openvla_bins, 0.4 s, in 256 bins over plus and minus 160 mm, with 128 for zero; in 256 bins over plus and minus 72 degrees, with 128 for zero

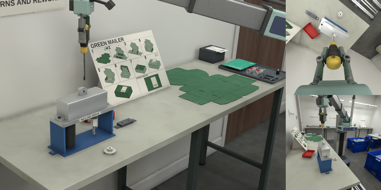R -202 -199 1527, -5 92 38, -18 37 -91, 31. Camera 1581, 5 -93 -38

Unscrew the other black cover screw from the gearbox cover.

97 143 99 124 200 158 73
